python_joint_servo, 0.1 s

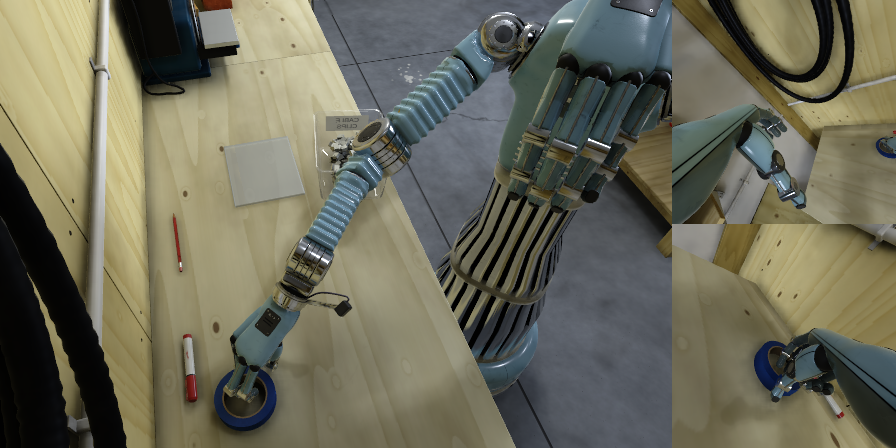R joints 55 34 -29 42 32 -41 24, 755 -312 929, 0 0 -100, 99 -17 0, 42, tips 16 60 127, 26 118 127, 6 118 127, -10 63 71, -21 60 63. L joints 125 21 -30 38 42 -103 32, 598 -23 1518, 0 0 -100, -100 0 0, 108, tips 16 -23 126, 25 -155 127, 6 -155 127, -11 -156 122, -28 -156 103. Torso joints 474. Camera 998 -27 1827, -55 -30 -78, -50 87 1
right.servo_j([0.958, 0.586, -0.501, 0.731, 0.555, -0.716, 0.417])
right.gripper.move(0.042)
right.move_thumb(0.016, 0.060, 0.127)
right.move_index(0.026, 0.118, 0.127)
right.move_middle(0.006, 0.118, 0.127)
right.move_ring(-0.010, 0.063, 0.071)
right.move_little(-0.021, 0.060, 0.063)
left.servo_j([2.178, 0.360, -0.528, 0.664, 0.733, -1.794, 0.558])
left.gripper.move(0.108)
left.move_thumb(0.016, -0.023, 0.126)
left.move_index(0.025, -0.155, 0.127)
left.move_middle(0.006, -0.155, 0.127)
left.move_ring(-0.011, -0.156, 0.122)
left.move_little(-0.028, -0.156, 0.103)
torso.move(0.474)

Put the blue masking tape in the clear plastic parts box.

right.servo_j([0.957, 0.579, -0.501, 0.710, 0.554, -0.699, 0.411])
right.move_ring(-0.010, 0.063, 0.072)
right.move_little(-0.020, 0.060, 0.063)
